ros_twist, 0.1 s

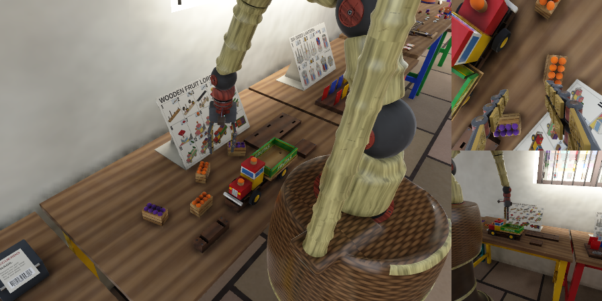R 550 25 136, 0 -1 -100, 57 82 -1, 62. Base. Camera -237 570 871, 64 -46 -62, -55 -83 4

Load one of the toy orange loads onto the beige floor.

twist: {linear: {x: 0.052, y: 0.163, z: -0.083}, angular: {x: -0.01, y: -0.01, z: -0.39}}
gripper: {position: 0.062}
cmd_vel: {linear: {x: 0.000, y: 0.000}, angular: {z: 0.00}}
